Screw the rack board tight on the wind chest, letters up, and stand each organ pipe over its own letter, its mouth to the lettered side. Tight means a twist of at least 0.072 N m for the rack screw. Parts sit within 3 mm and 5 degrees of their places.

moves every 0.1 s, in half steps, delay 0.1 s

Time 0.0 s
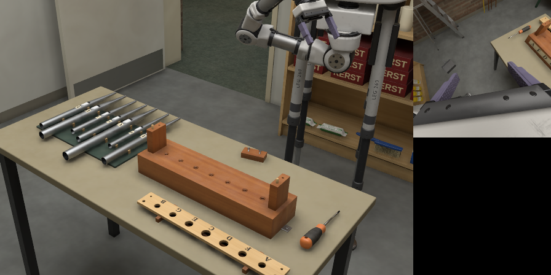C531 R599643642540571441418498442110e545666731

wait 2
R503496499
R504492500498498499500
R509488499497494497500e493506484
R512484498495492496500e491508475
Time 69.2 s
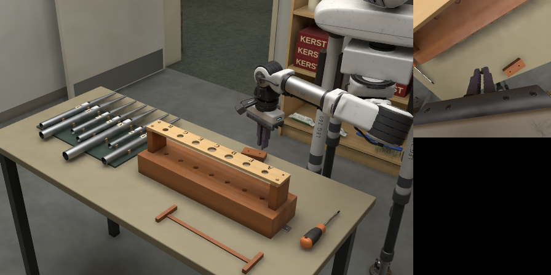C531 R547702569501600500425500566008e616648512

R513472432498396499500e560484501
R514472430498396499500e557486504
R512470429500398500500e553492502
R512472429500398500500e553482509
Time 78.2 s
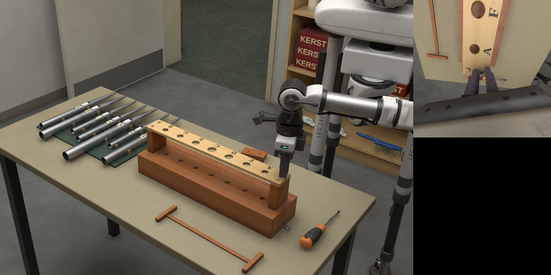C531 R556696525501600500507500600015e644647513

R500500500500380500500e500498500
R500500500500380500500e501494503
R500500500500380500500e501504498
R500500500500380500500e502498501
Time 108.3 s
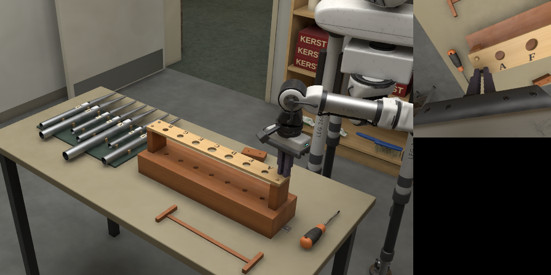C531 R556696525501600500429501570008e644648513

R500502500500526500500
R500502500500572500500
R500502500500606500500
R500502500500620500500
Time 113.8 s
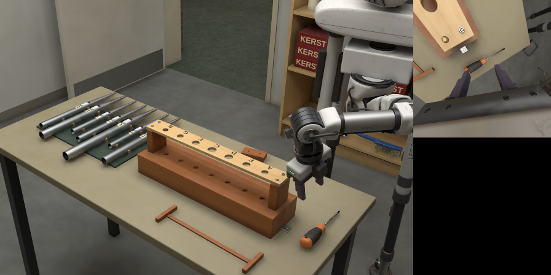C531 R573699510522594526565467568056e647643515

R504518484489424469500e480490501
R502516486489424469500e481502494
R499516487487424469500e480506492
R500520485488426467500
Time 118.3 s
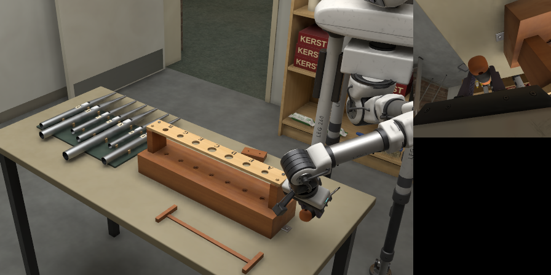C531 R573706510530587540424496565033e640643514

R455376536499510530500e515484511
R447380539497512538500e516496504
R443384544497514544500e511496505
R432392550494516547500e504490506
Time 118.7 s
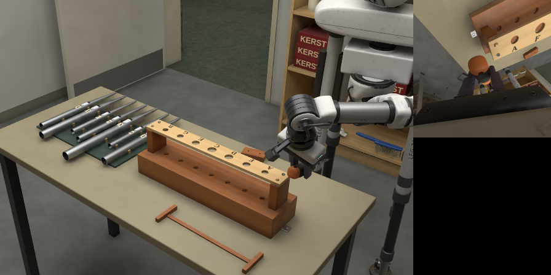C531 R562681518509593536434479572033e643641516

R421402560491518548500e485506494
R408418570487518547500e470512488
R402432574485516546500e459518485
R398444579484516545500e447516487
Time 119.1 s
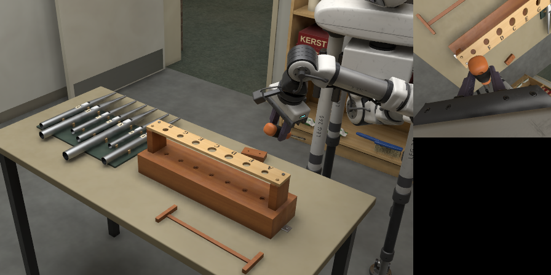C531 R543663532481594527453467582033e638642514

R395454582481518546500e435522484
R390464584479516545500e429518488
R389472586477516545500e431502500
R389480586474514543500e429496505
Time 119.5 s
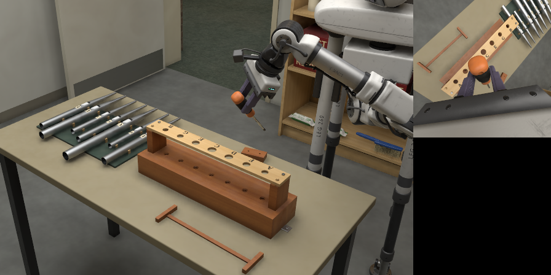C531 R521655549454587517475469592033e623644513

R389486586472514542500e417504507
R389488586471512540500e407506511
R389490586471510538500e401506520
R391490587470508535500e389512528
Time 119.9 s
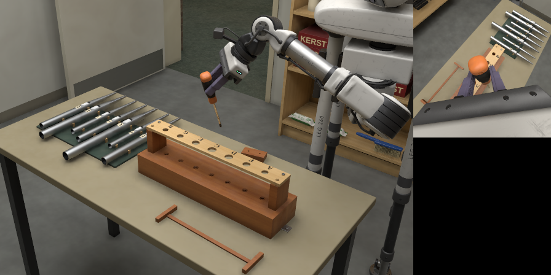C531 R497652567432573505491484598033e604644516

R391492587474506531500e382512540
R391492585480504522500e377516551
R397496583485502515500e391504561
R414508573490500509500e415496560
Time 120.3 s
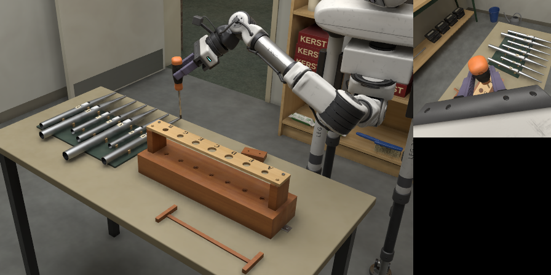C531 R475650586420561498496498600033e580646526

R433518557493500506500
R459528531
R483532510
R496524500
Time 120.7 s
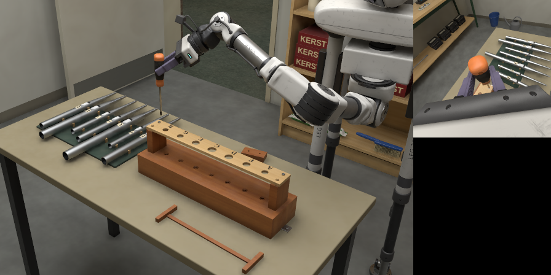C531 R466654594419558497496501600033e571647533

hold
hold
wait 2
R499506497
R495512496498500499500
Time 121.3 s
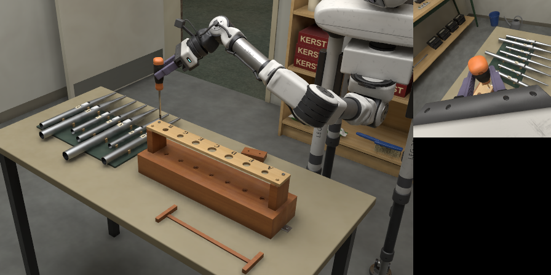C531 R465656594419558496496501600033e571647532

R495514496
R497508501498500499500
R499506502
R501506503498502499500
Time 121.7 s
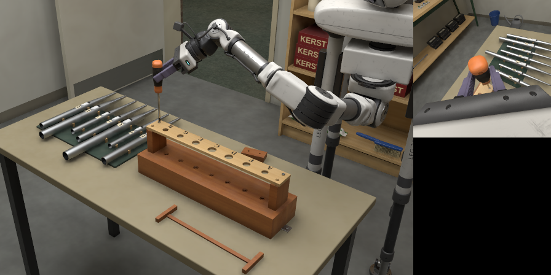C531 R465658593419558496496502600033e571648532

R500508500501514498500
R503506499501526498500
R503506499501532498500
R501506503499534497500
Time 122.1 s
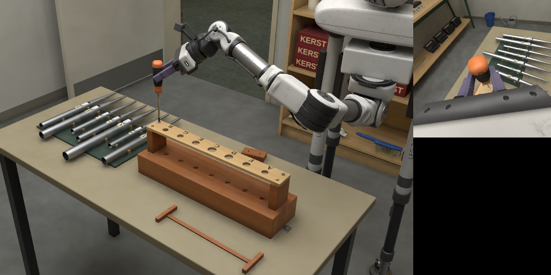C531 R465658594418558506508502600033e573652529

R502506501499534497500
R500506500499536497500
R501504498501536498500
R500504500499534497500
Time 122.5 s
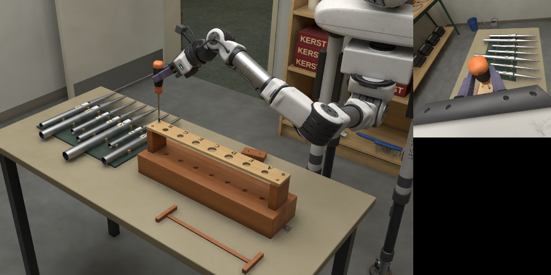C531 R465658594423558526533502594033e574660525

R500504500499534497500
R502504501498534499500
R503504499500534500500
R503506499500532500500
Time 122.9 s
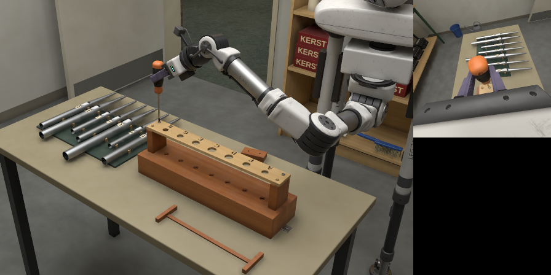C531 R466659594432558544555502584032e572666525

R502504501498522499500
hold
R498504499499502497500
hold
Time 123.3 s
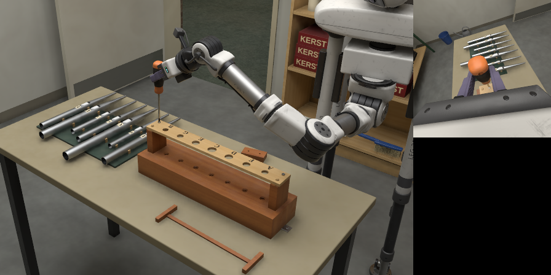C531 R466659595437558552565502576032e571668526

hold
hold
R500506500498506499500
R500506500498516499500
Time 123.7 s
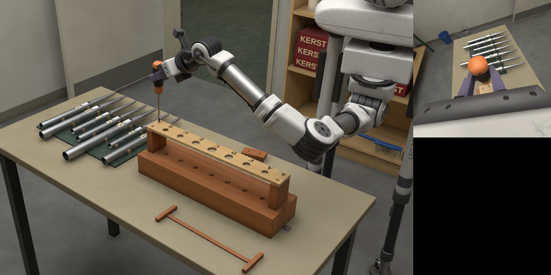C531 R466659595438558552565502576032e570669526

R498506499499524497500
R498506499499528497500
R503506499500528500500
R503506499500528500500
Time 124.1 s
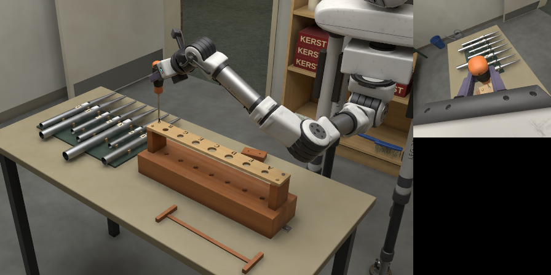C531 R466659595447559562577502564032e567671529

R503506499500522500500
hold
R500504500
R498504499499502497500
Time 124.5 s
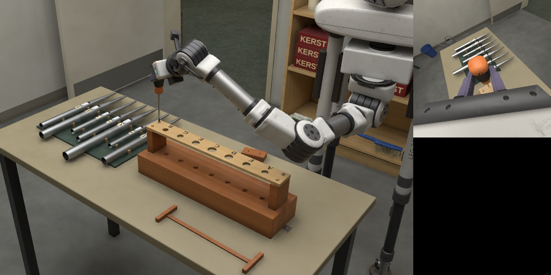C531 R466659595454558567583502555032e565672530

hold
hold
hold
R500482500
R506464496
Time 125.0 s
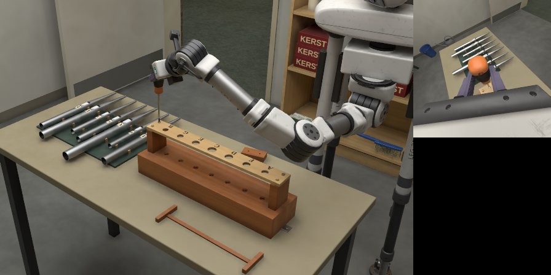C531 R466659594455558567584501555032e564671531

R541454474499496502500
R579464444499490502500
R597486423500478500500
R602496415501468498500
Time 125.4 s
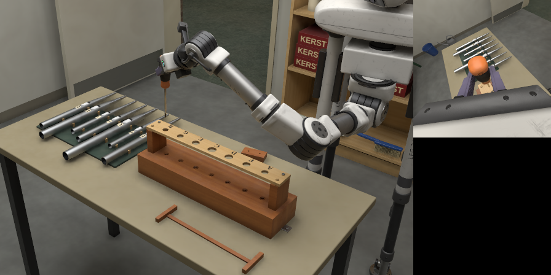C531 R476651587451558565581502559032e576670521

R608498411501458498500e631512429
R609498409501452498500e639504441
R611500409500448500500e645500454
R612498412498448499500
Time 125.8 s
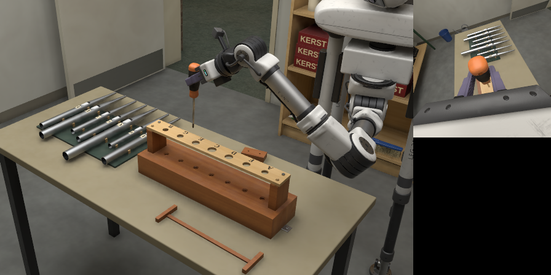C531 R498651568433559546558502581032e605671508

R612498408501448498500
R610500407501450498500
R611500405501450498500
R612498408501450498500e628504514
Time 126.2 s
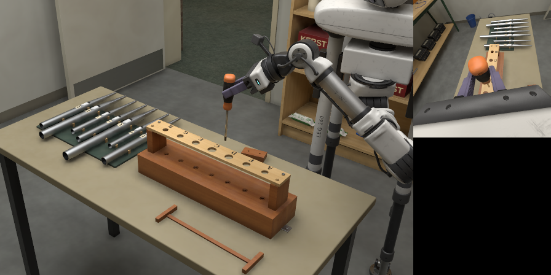C531 R522650549421559519524502597032e636670506

R615498409500456500500e618514523
R612500412500466500500e608526527
R598508426500478500500e588536528
R574518442501488498500e564544522
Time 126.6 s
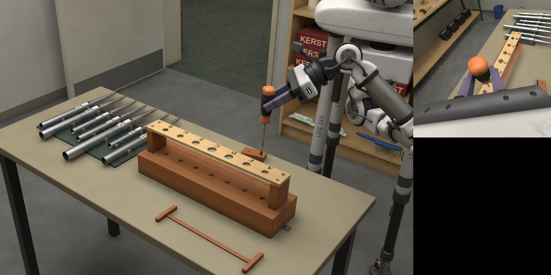C531 R545650531419559495495501600032e659676511

R541528463
R515532485
R503522497
hold
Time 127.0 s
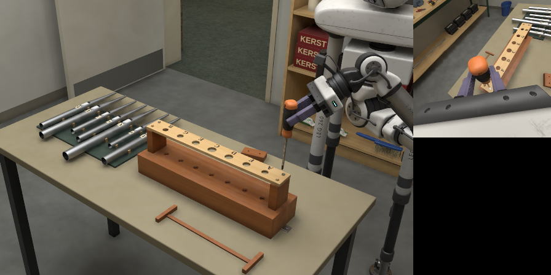C531 R553656525420559493492501600032e664683513

hold
hold
R498502504498498499500
R502504505
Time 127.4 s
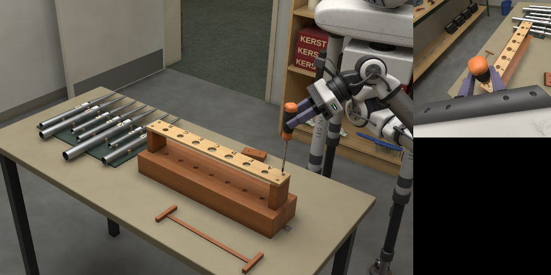C531 R553656525420559493492502600032e664682513

R503506503
R503506499
R500506500
R500504500
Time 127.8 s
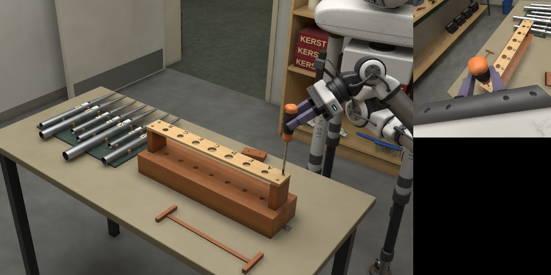C531 R554657525420560492491502600032e665683513

R500504500500508500500
R500504500500520500500
R497504501500530500500
R497504501500534500500
